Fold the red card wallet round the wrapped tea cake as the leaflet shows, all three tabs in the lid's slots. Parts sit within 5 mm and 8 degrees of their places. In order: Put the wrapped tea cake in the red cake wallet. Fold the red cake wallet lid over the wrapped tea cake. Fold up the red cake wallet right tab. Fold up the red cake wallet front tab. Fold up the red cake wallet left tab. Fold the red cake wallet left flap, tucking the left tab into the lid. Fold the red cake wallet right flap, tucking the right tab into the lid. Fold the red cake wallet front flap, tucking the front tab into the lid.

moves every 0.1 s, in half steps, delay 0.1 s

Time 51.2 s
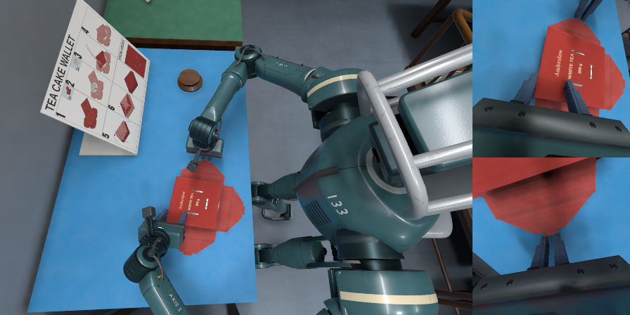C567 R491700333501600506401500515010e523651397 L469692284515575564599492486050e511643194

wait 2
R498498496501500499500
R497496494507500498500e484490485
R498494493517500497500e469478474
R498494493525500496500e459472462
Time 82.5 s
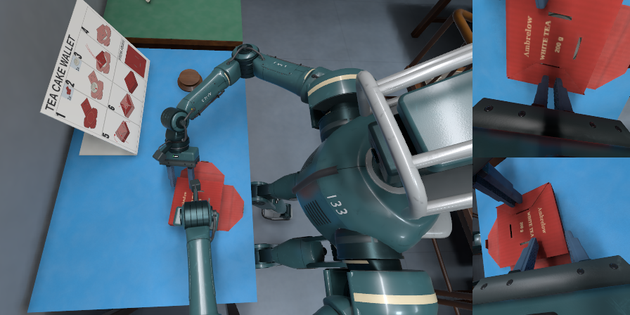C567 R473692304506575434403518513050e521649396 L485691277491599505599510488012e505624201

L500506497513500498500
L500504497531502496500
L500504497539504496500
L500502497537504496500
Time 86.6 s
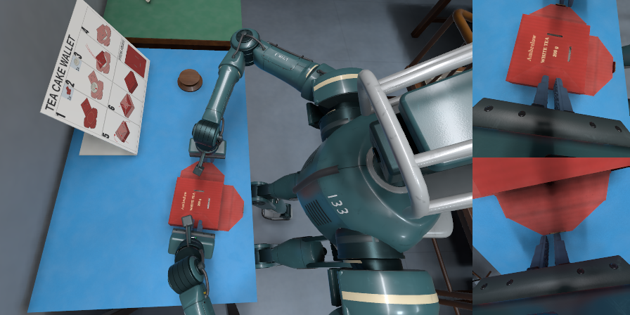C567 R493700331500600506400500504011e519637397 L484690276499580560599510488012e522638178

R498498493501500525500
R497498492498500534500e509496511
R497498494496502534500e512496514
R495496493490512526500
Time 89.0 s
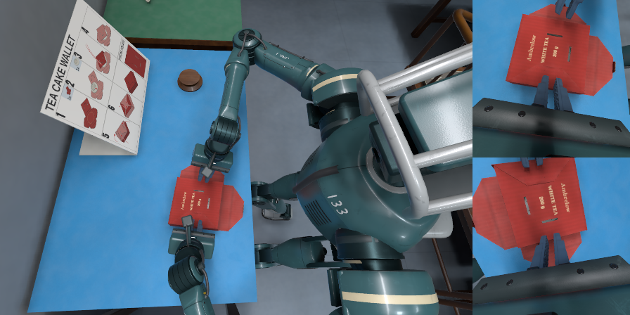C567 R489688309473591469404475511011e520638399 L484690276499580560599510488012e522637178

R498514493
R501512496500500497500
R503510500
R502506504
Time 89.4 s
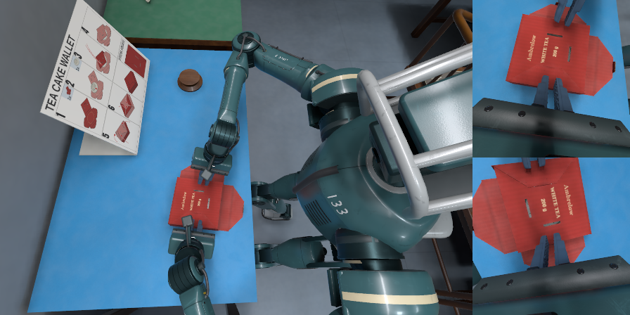C567 R490691307474591468403476511011e520640398 L484690276499580560599510488012e522637178

R500502506
R500500506
hold
hold
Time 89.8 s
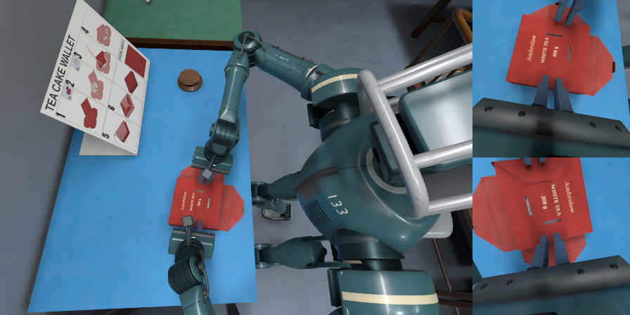C567 R490691308474591468403476511011e521640399 L484690276499580560599510488012e522637178

hold
R498494509
R499488521503500500500
R503496538511500494500
R505508548519498485500
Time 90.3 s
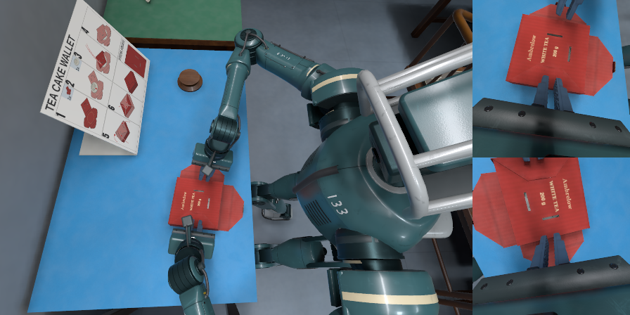C567 R490689311474592470403476510011e522639400 L484690276499580560599510488012e522637178

R505514554526498481500
R505514556526498481500e496480499
R505514556526498481500
R504512558526498481500
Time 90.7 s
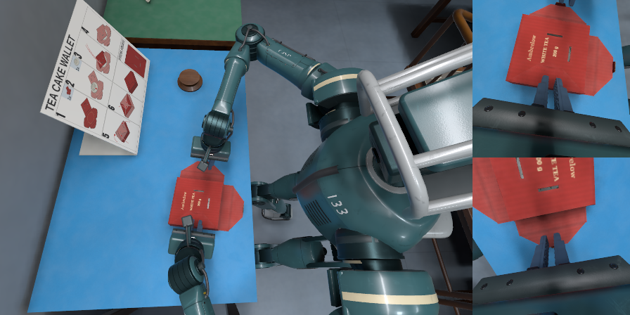C567 R492692322487598486401487505011e522636401 L484690276499580560599510488012e522637178

R505514556528498482500
R503514552526498483500
R504526531517498488500
R500536508
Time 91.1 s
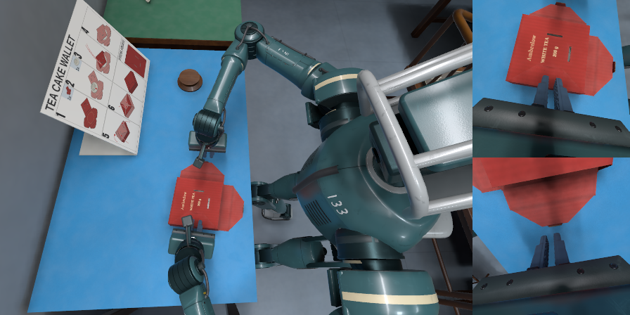C567 R493695334499600504400499503011e522634401 L484690276499580560599510488012e522637178

R499536499
R499528499
hold
R500508500
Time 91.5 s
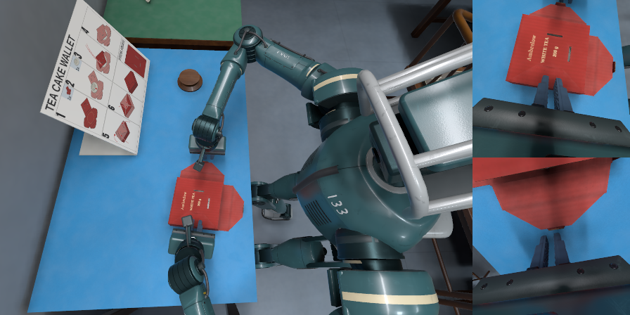C567 R493700334500600505400500502011e521637400 L484690276499580560599511488012e522637178

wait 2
R500506492500502500500 L499520499
R499504483 L499524499
R498504476500502500500
R496504480 L500524497
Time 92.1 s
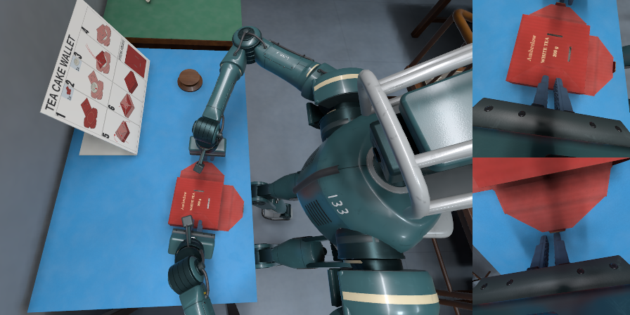C567 R493700332500600505400500503011e520637399 L484690276499580560599511488012e522637178

R497504486
R497504489
hold
hold
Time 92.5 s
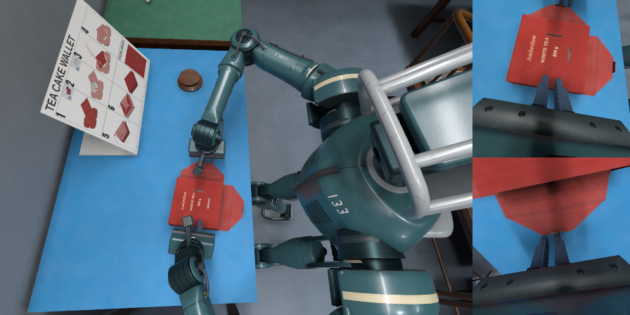C567 R493700331500600507400500504011e519637397 L484690276499580560599511488012e522637178

hold
R498502490497500506500
R498500490498500514500
R497500492498498517500
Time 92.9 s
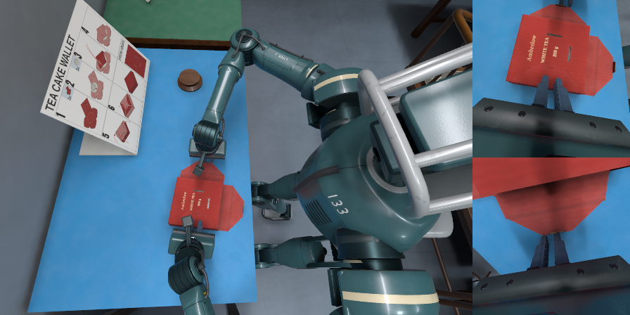C567 R493700331498600507400498504011e519637397 L484690276499580560599511488012e522637178

R497498492498498517500
R497500492499498518500
R497500492499498518500
R497500492496498519500
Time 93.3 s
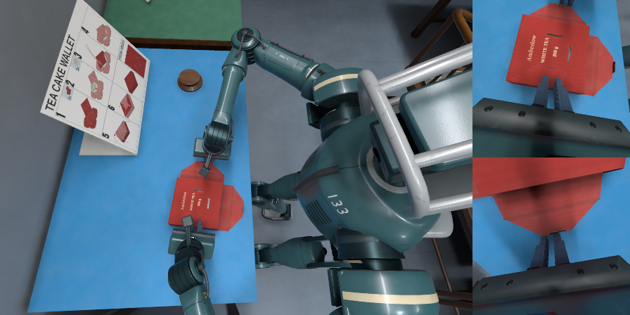C567 R493700331485598508401484504011e520637398 L484690276499580560599511488012e522637178

R497500492495500517500
R497498492489510515500e510498512
R498496490483522512500
R498488490485524508500
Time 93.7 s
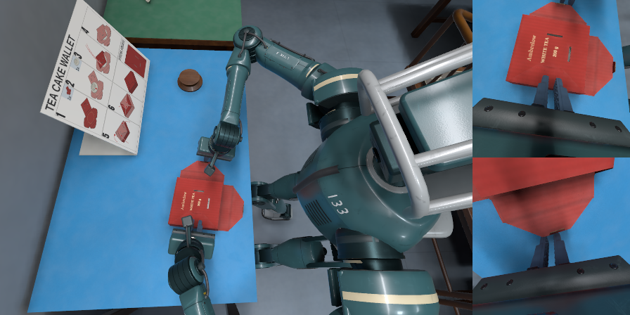C567 R493699331474596506404474509011e521637400 L484690276499580560599510488012e522637178

R498480490489518503500
R497474486492510500500
R497472483
R497480486
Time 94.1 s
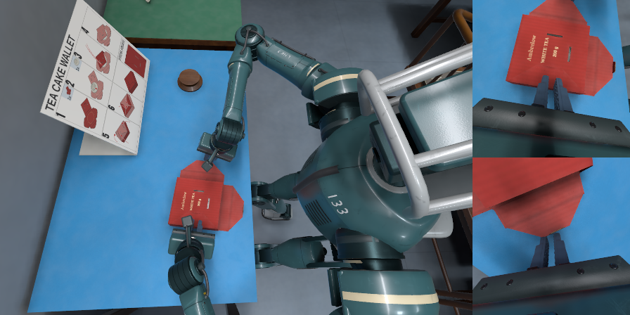C567 R493695330473596503406473522011e522636401 L484690276499580560599511488012e522637178

hold
R497500497500500500500
hold
hold
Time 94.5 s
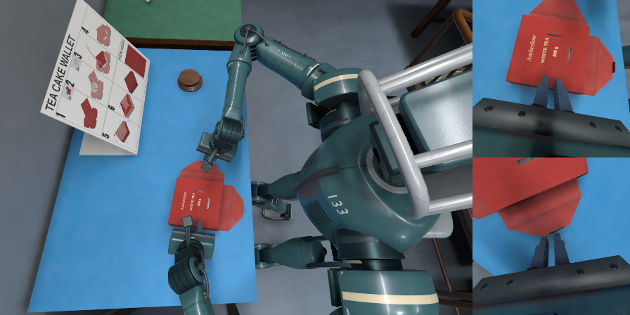C567 R493693329473596503406473522011e521635401 L484690276499580561599511488012e522637178

R497490489496500502500 L500520497
R495476479490498502500 L500518497
R495470473487494502500
R493472472489492503500
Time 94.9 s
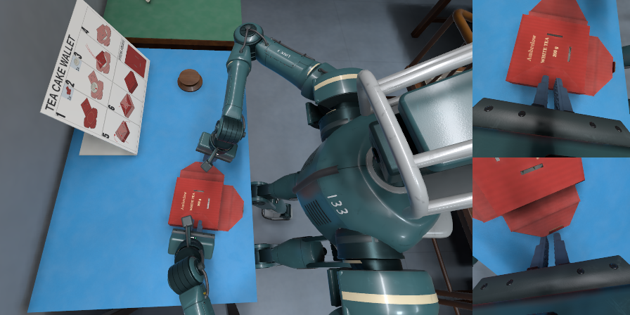C567 R492690326472596499406473522011e521635400 L484690276499580560599510488012e522637178

R493478469489488503500
R493482463489484503500
R491490459487482502500
R488496454486482501500
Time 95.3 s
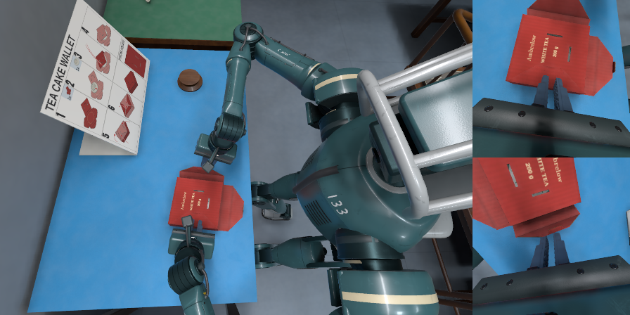C567 R491686319470595489405472515011e520634400 L484690276499580560599510488012e522637178

R488504457484486499500
R493510463483492501500
R495512473483496501500
R496512480484496499500
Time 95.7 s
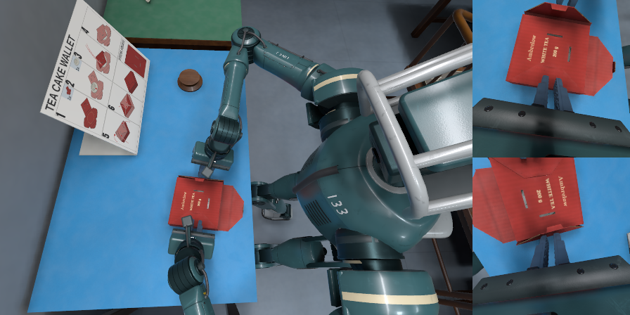C567 R490686311472593476404473510011e519636398 L484690276499580560599510488012e522637178

R495514485489498498500
R498516487493498499500
R497516489
R498516493500500497500
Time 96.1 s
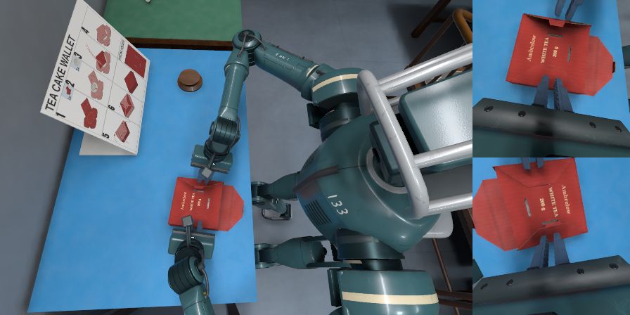C567 R489689308473591468404475510011e520639399 L484690276499580560599510488012e522637178

R500516497
R503512500
R502508504
R502506507
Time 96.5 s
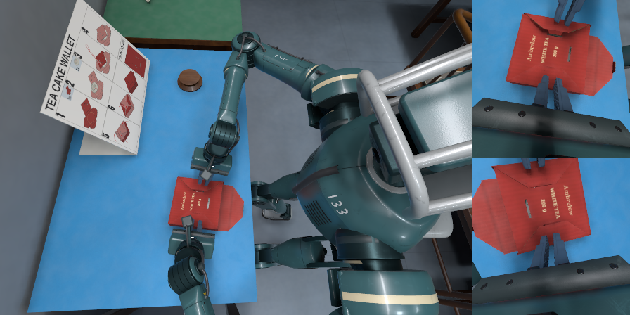C567 R489690307473591468404476511010e520640398 L484690276499580560599510488012e522637178

hold
hold
R501506501
hold
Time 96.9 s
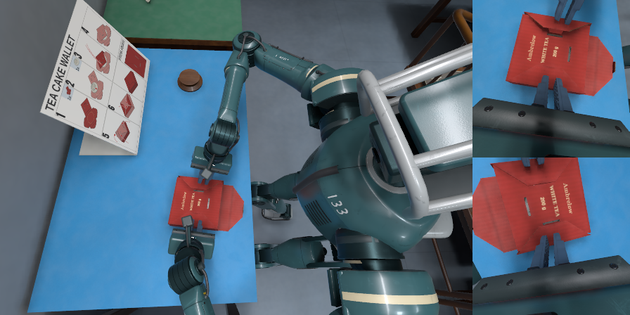C567 R489690308473591468404476511011e521640399 L484690276499580560599510488012e522637178

hold
hold
R501508496507500498500
R500508494514502497500e475490474
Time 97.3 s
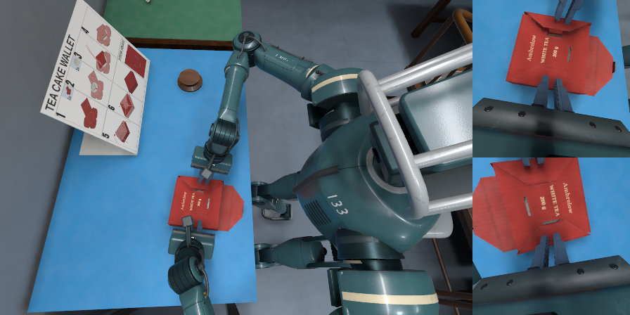C567 R489691308473591469404476511011e521640399 L484690276499580560599510488012e522637178

R500508494523506496500
R500508497528508496500
R500508497528508496500
R500508500525506496500
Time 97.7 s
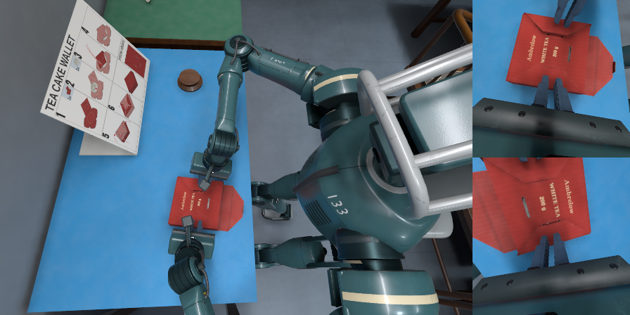C567 R489691307474595485404475510011e514638391 L484690276499580560599511488012e522637178

R500508500523506496500
R500508500521506498500
R501508499514504497500
R500506500504502498500
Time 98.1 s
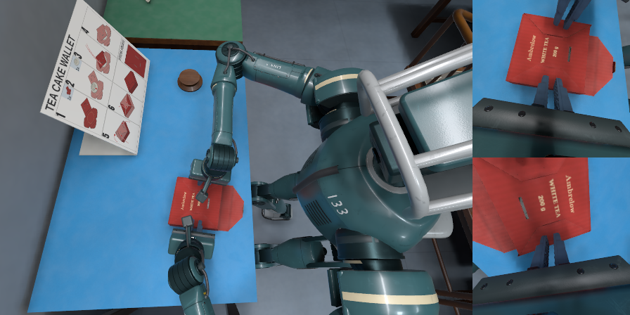C567 R489692307475597501404475510011e508636382 L484690276499580560599511488012e522637178

R500506500486496501500
R501504501470492503500
R501502501462490503500
R501502501465490503500
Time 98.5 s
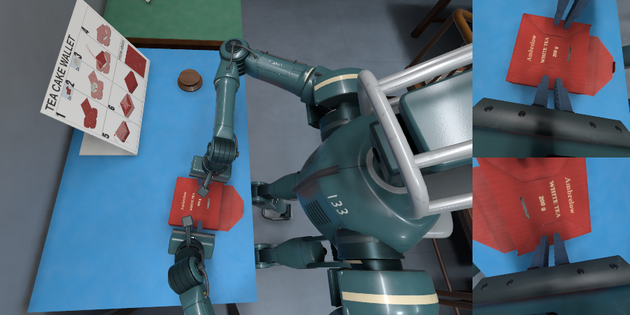C567 R489691307474596488404475510011e511637386 L484690276499580560599510488012e522637178

R501502501477494501500
hold
hold
R501492499
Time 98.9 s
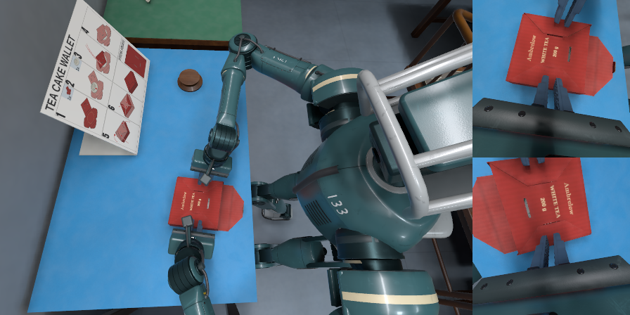C567 R489691307474593474404476511011e518639395 L484690276499580560599510488012e522637178

R503480500501502499500
R514480497501514496500
R525492493500530492500
R534500493500538489500
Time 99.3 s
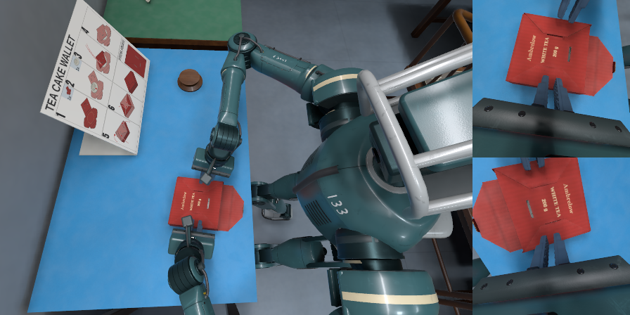C567 R492688307474594476404478517011e517638395 L484690276499580560599510488012e522637178

R535502494500538489500
R535502494500538489500e485500478
R534502493500538489500
R534502493501538490500
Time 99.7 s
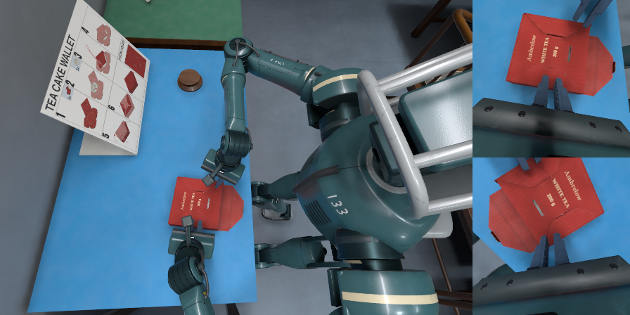C567 R499688305476596483411485543011e514639391 L484690276499580560599510488012e522637178

R535502494501538490500
R535502494500538489500
R535502492500538489500
R534504490500538489500
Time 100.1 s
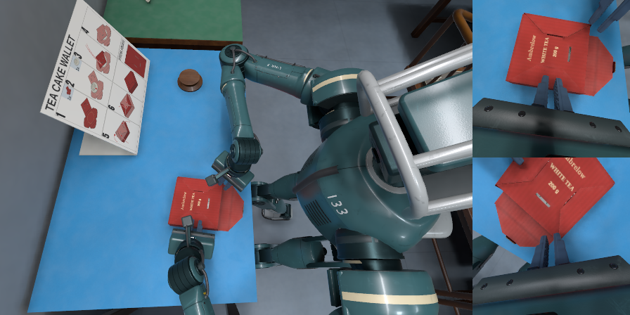C567 R507688304479597489425491566011e511641385 L484690276499580560599510488012e522637178

R532506489501536487500
R531506487501536487500
R529506486500538489500
R528508485500538489500
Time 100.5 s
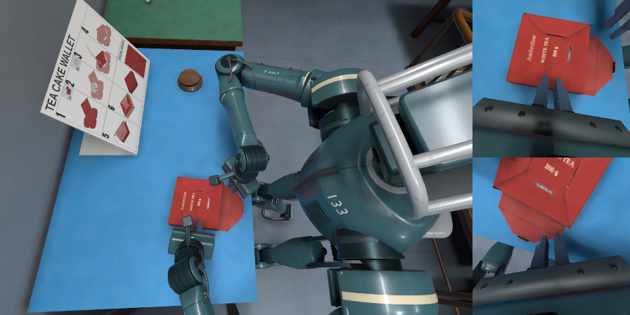C567 R514689302485599495445496583011e508644379 L484690276499580560599510488012e522637178

R526508483500538489500
R525510482501538490500e486494471
R526510481501538490500e485486472
R525510479500538489500e490500472
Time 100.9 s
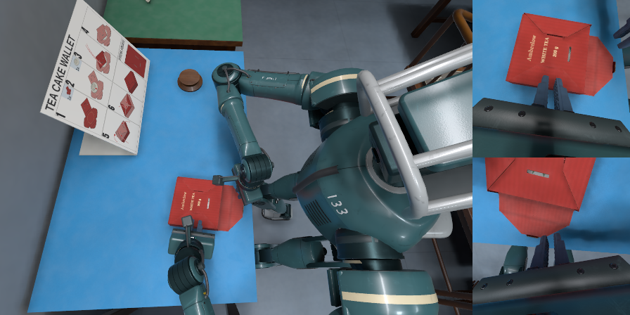C567 R519690298491600498470499595011e506646373 L484690276499580560599510488012e522637178

R523512478500538489500
R523514478501538487500
R523512478500538489500
R522512477500538489500e499512477
